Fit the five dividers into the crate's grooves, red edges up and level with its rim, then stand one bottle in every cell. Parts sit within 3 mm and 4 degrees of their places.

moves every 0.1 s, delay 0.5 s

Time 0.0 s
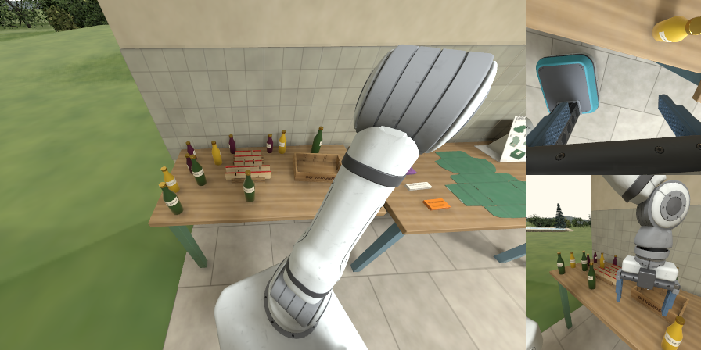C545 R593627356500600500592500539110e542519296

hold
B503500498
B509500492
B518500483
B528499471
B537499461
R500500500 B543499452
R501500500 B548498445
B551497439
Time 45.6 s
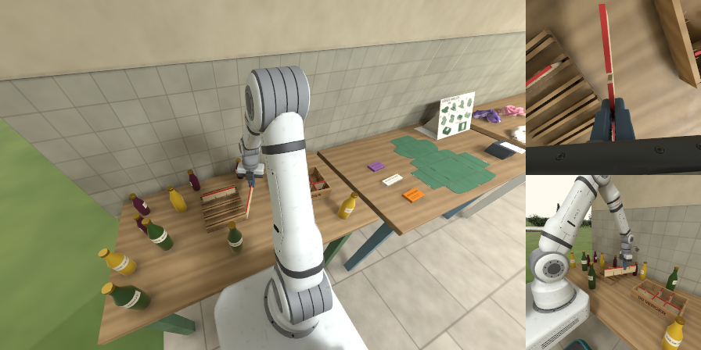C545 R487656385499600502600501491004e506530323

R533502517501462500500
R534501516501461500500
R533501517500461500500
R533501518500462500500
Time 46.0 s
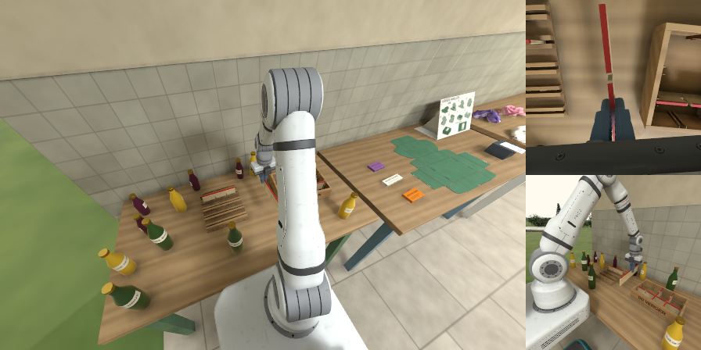C545 R502656393498600504587500549004e513531326

R533502517500462500500
R534502517501463500500
R537503518501466500500
R539504519500470500500
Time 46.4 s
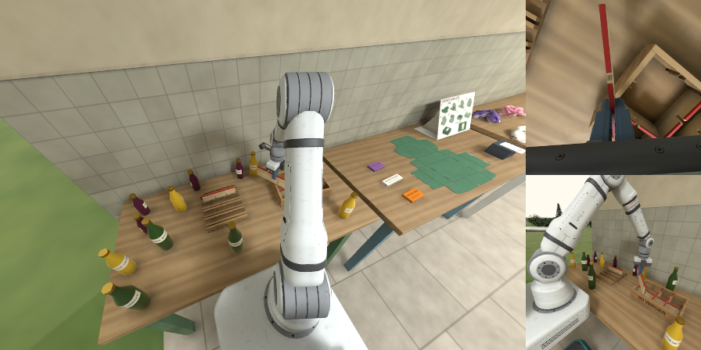C545 R516656400495600503548500588004e520534331

R533506516500480500500
R522507511500491500500
R510505505
R504501502501499499500
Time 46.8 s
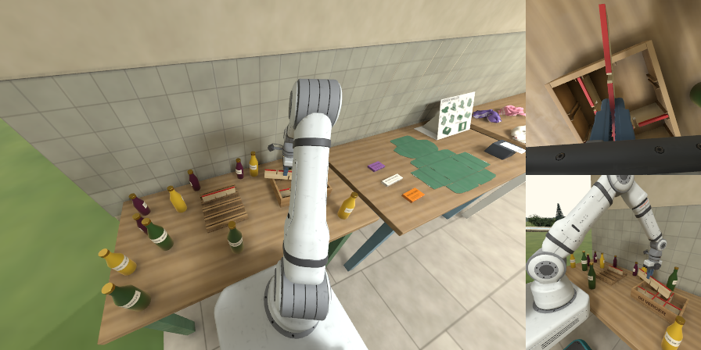C545 R530657408494600500497500600004e527538337

hold
hold
hold
hold
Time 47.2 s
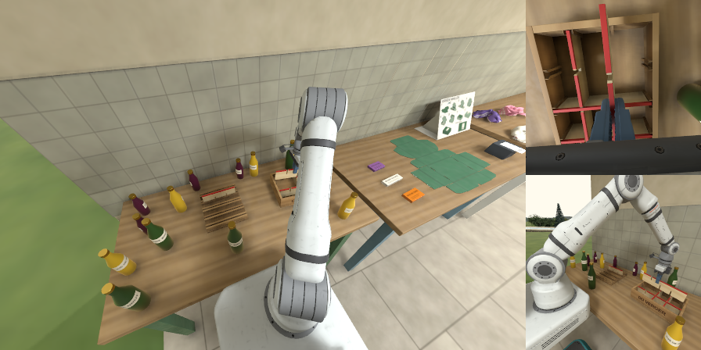C545 R542660414494600498474500596004e533544342

R500508500
R500516500500501501500
R501518500
R503513500500500499500
R501513500501500497500
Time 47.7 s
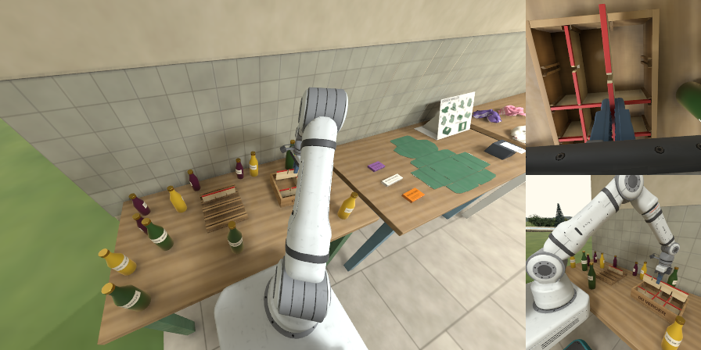C545 R542660414495600499473499596004e534544342

R499515500501500495500
R499518499501500496500
R499520499501500498500
R500519499
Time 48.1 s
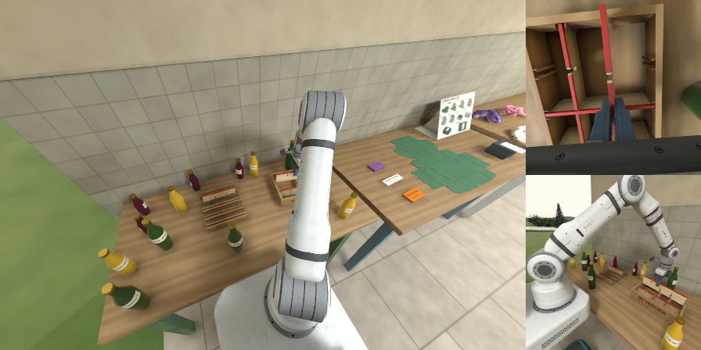C545 R543665414494600499474499596004e534547344

R500516500
R500511500
R500507499
R500504500
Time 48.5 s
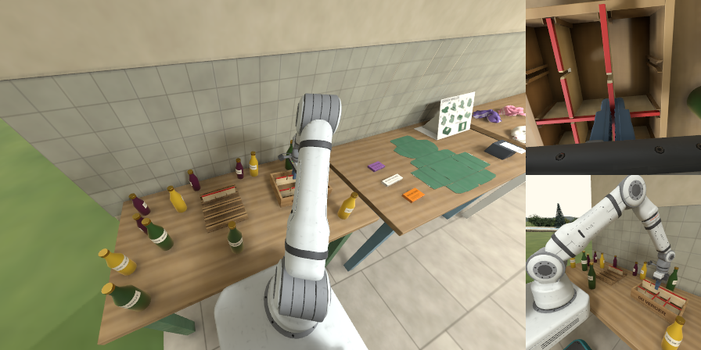C545 R543671414499600500474500596004e533549347

R500503500
hold
hold
R500501500500500499522
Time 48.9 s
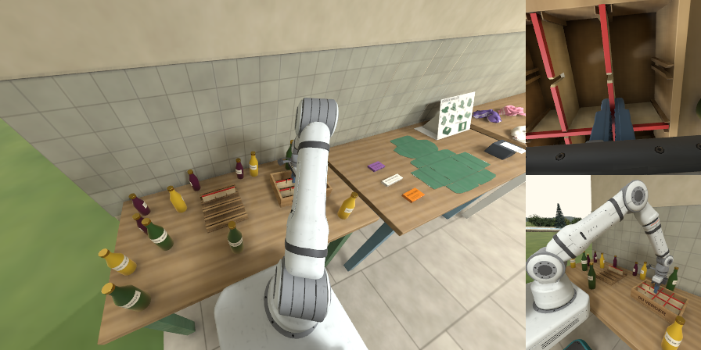C545 R543678414500600500474499596004e533553350

hold
hold
hold
R500500499
hold
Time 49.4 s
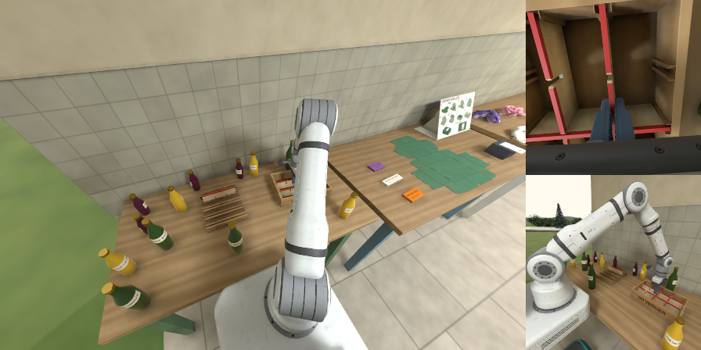C545 R543679414499600501474499596004e534553351

hold
hold
R500490500
R499480500
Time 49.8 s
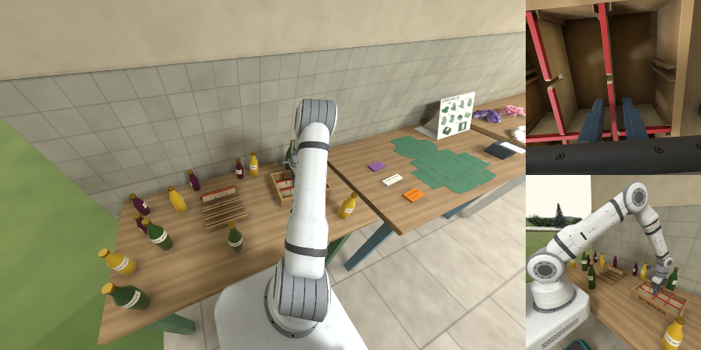C545 R543679414500600500474500596026e533554351

R495475499
R489477497
R473481494
R458485490
R447490488500499500500
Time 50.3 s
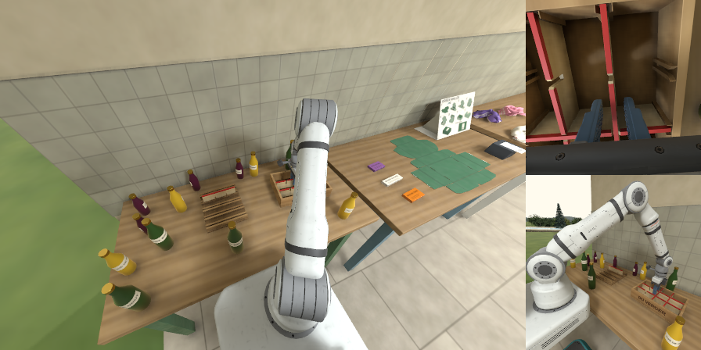C545 R543678414500600500474500596026e533553350

R444493488
R443496487499498501500
R443498486499497501500
R443499486500497500500
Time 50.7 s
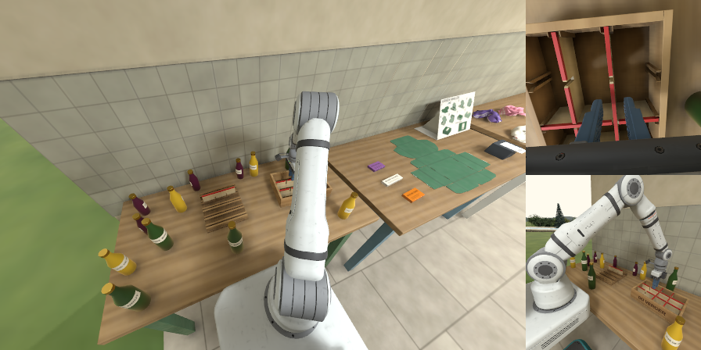C545 R537669412500600501474499596026e530547345

R443499487500497500500
R442499487500496501500
R443499487500496501500
R443500487500497500500
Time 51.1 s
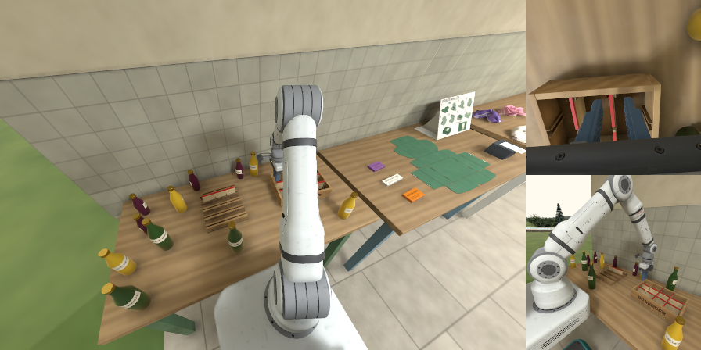C545 R515666407500600501472500596026e518542341

R443500487500497500500
R443500487500497501500
R443500487500497501500
R444502487
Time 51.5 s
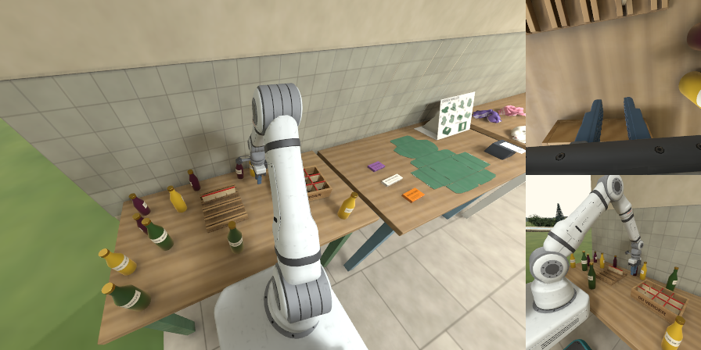C545 R491666402500600500467500595026e506541338

R447503488
R459504491
R473505493
R487504497
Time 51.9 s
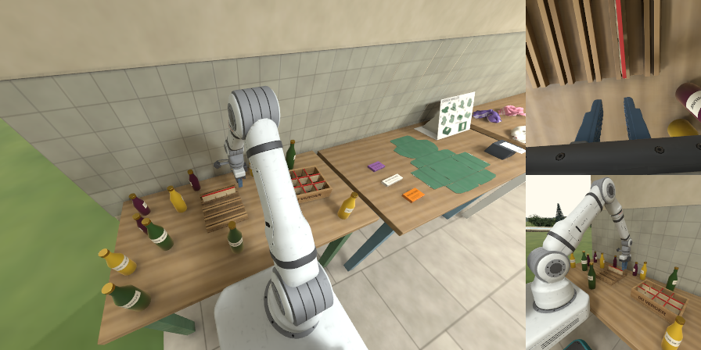C545 R467665396500600501463500593026e494542335

hold
R500500500500499500500
hold
hold
